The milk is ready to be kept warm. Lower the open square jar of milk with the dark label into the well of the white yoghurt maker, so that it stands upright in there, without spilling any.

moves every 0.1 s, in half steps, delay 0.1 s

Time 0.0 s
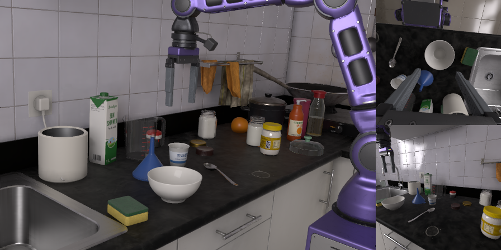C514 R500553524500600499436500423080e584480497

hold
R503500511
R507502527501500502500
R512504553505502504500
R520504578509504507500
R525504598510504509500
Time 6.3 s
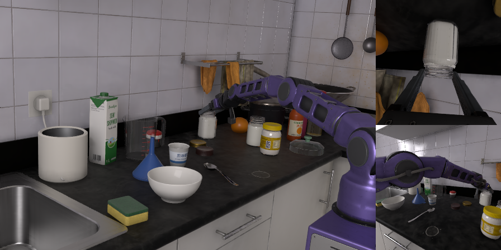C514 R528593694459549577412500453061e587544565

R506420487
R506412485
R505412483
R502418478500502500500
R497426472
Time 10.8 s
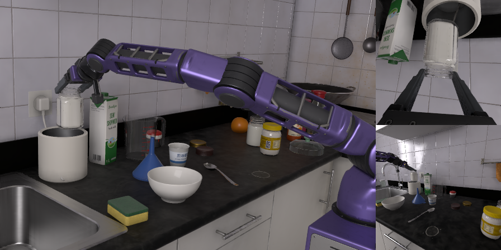C514 R417556556447548570420500440061e531530477

hold
hold
hold
hold
R501494498
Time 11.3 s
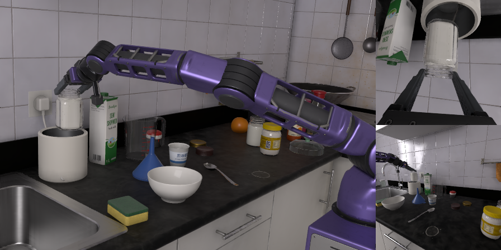C514 R417556556447549570420500439061e531530477

hold
hold
hold
R499508498
R497520497
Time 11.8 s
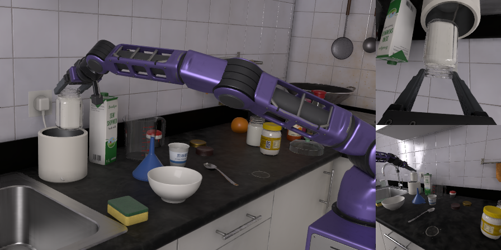C514 R417556556447548570420500439061e531530477

R498534499
R503538503
R507542504
R507544504
R504546501
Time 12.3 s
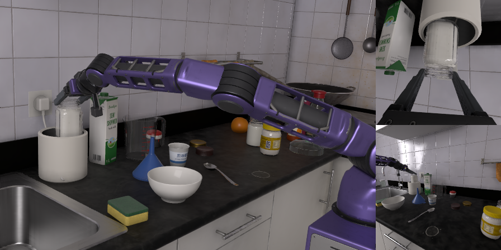C514 R417566557447548570420500439061e530534474

R502546499
R501544498
R500544500
R500544500
R499538498
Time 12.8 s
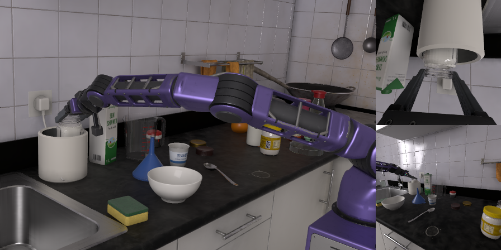C514 R417580557447548570420500439061e529539472

R497528495
R495518495
R495514495
R493518494
R493518494
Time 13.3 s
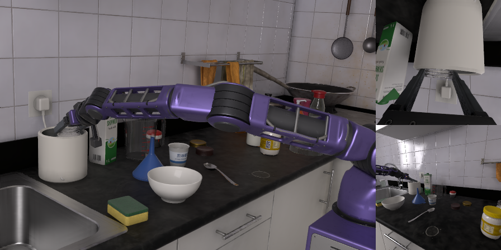C514 R417585557448547571420502440061e528544471

hold
hold
hold
hold
hold
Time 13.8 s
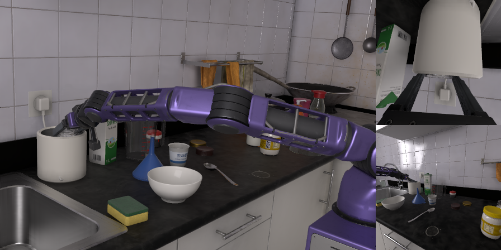C514 R416586556447548570420501439061e528544472

hold
hold
hold
hold
hold
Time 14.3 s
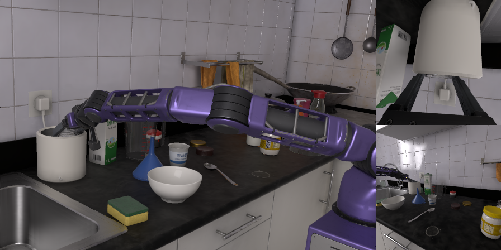C514 R416587556447548570420501439061e528544472

hold
hold
R499504502498500501510
R499504502498500501507
R503504505498500499500
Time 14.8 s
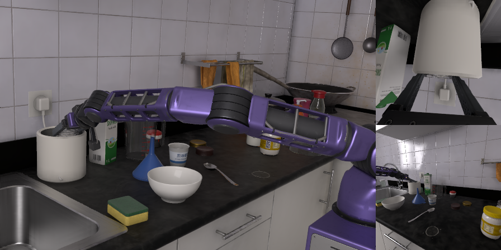C514 R416587556447548570421500439070e528544472

hold
R502500501
R505488495
R511472489
R518452480
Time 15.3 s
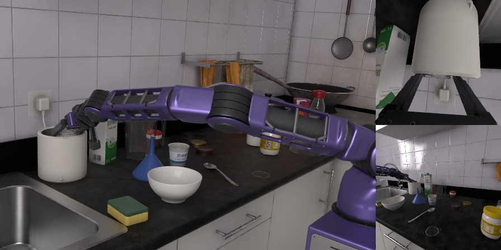C514 R417584555447549569421500439068e528541470

R520446472500500500512
R526442468
R529442464e525458455
R527444462
R524454467
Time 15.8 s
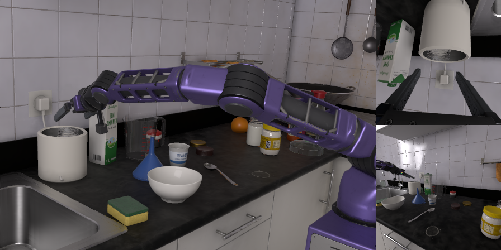C514 R423570547446548569421500439080e535529460

R519466478
R512480487
hold
R501498498
hold
